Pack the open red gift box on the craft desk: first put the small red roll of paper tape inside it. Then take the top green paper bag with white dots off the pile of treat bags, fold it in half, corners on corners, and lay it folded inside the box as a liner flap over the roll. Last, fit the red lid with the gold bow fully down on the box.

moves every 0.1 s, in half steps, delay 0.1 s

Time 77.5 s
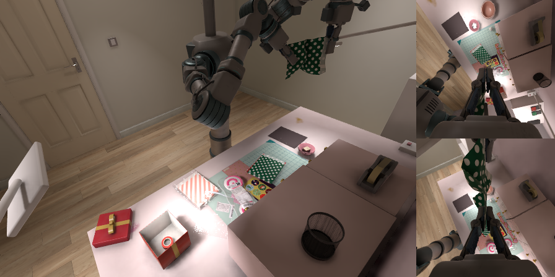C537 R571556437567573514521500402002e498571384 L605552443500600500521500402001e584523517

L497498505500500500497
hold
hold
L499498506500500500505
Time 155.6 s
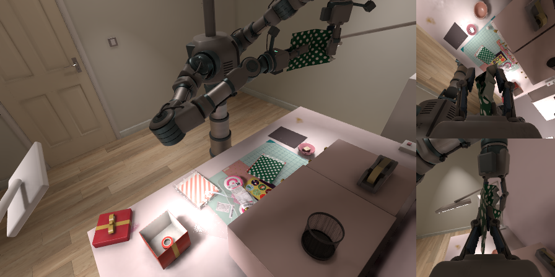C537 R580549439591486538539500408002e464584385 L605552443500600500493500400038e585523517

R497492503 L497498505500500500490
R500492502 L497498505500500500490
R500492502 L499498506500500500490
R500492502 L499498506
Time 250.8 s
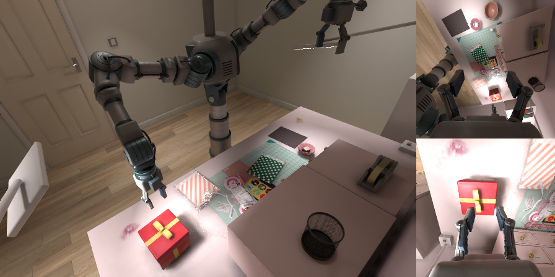C537 R446641360500600501567500574045e413546422 L605552443500600500531500405085e584522517

hold
hold
hold
hold
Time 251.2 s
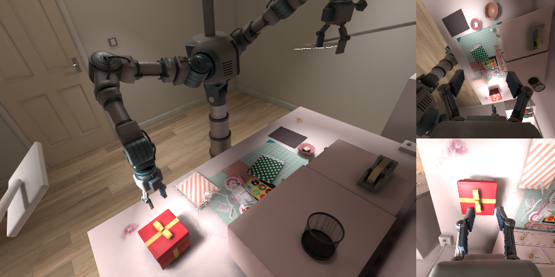C537 R446641360500600501567500574045e413546422 L605552443500600500531500405085e584522517

done
